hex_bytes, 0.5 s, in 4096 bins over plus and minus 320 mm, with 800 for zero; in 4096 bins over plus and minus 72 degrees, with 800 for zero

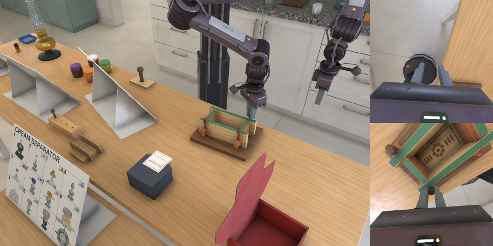R 236 759 930, 0 100 0, -40 0 92, 14. L 498 695 938, -1 100 1, -52 0 -85, 34. Base. Camera 1666, -3 65 76, 100 4 0

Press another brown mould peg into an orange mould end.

7FC7F87E97FD7FD7FEA47801802801800800800B1D800800800
